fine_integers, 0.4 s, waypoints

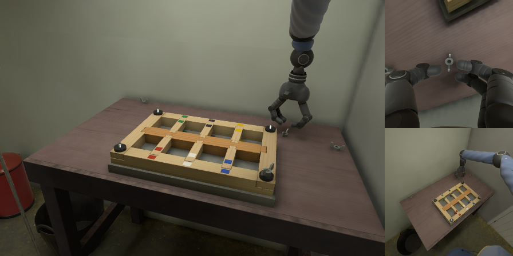R 767 -803 51, -1 1 -100, 61 79 0, 28, tips 0 -26 159, 15 25 160, -15 25 160. Base. Camera -218 -532 499, 89 10 -45, 12 -99 3
76697,-80344,5088,-10041,-29684,-97,2845,0,-2638,15857,1517,2455,16003,-1517,2459,15996,0,0,0

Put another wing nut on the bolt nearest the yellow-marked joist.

76583,-80361,1222,-10028,-29748,-72,2785,0,-2587,15845,1517,2496,16026,-1517,2491,15972,2,3,1
